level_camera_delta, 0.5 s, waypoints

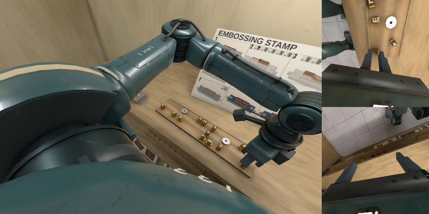R 438 185 -236, 0 100 0, -65 0 76, 110. L 255 387 155, 0 100 0, 84 0 54, 19. Base. Head 49 47. Camera 441, 0 73 68, 100 0 0

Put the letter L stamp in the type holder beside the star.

R500500500 L502522500500501500500 B500500500
